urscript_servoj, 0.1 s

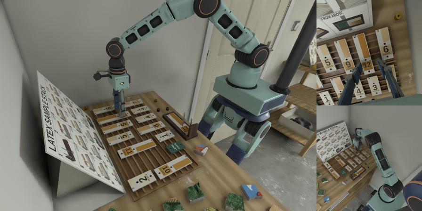R joints 9 52 -18 77 18 54 -30, 595 -206 53, 1 0 -100, -2 -100 0, 53. Torso joints 397. Base. Camera 832 460 533, -47 -69 -55, -85 52 7
servoj([0.1552, 0.9024, -0.3191, 1.3371, 0.3074, 0.9420, -0.5242])
rq_move(157)
set_torso([0.397])
set_base([0.000, 0.000, 0.0000])

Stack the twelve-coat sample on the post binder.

servoj([0.1429, 0.8676, -0.3215, 1.3880, 0.3031, 0.9300, -0.5238])
rq_move(149)
set_base([0.000, 0.000, 0.0001])
